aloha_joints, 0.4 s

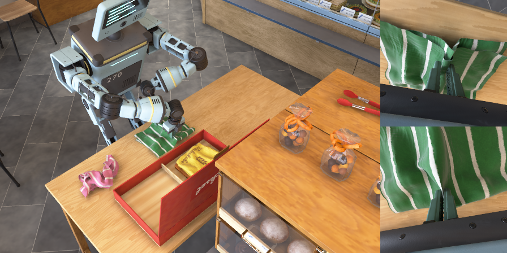R joints 110 4 -107 72 -78 77 -114, 490 13 49, -17 -1 -99, 0 100 -1, 4. L joints 109 14 -110 124 59 -81 115, 359 19 50, 29 -1 -96, 1 100 -1, 12. Torso joints 435. Base. Camera 1579 -834 1433, -54 48 -69, 68 73 -2
[1.911, 0.243, -1.919, 2.157, 1.026, -1.420, 2.009, 0.11, 1.928, 0.067, -1.865, 1.254, -1.370, 1.352, -1.992, 0.04, 0.435, 0.000, 0.000, 0.000]

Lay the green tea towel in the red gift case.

[1.983, 0.252, -1.857, 2.193, 1.124, -1.449, 2.000, 0.06, 1.987, 0.083, -1.828, 1.292, -1.335, 1.405, -1.973, 0.02, 0.435, 0.000, 0.000, 0.000]
